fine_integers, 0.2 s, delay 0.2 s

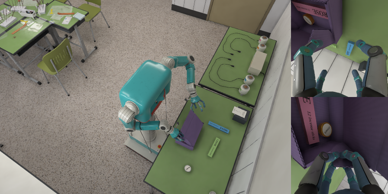R 409 -91 902, 82 11 -56, 47 -69 55, 2, tips 0 -8 123, 7 0 122, 0 8 122, -8 0 122. L 400 219 936, 63 -33 -70, -56 43 -71, 99, tips 0 56 123, 56 0 123, 0 -56 123, -56 0 124. Base. Camera 523 -735 2501, -32 44 -84, 84 54 -4
40867,-9112,90211,23188,10705,12981,226,0,-768,12271,742,0,12196,0,798,12237,-813,0,12243,40032,21918,93592,-11790,22573,-8840,9899,0,5616,12317,5608,0,12349,0,-5622,12290,-5639,0,12357,0,0,0

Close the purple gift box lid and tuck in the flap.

40896,-9081,89874,23254,10801,12860,0,0,382,11550,-858,0,11296,-50,-1155,10995,1016,0,11061,47695,19100,96795,-16443,24827,-9955,9928,0,5640,12313,5620,0,12324,0,-5622,12288,-5688,0,12351,-8,0,2
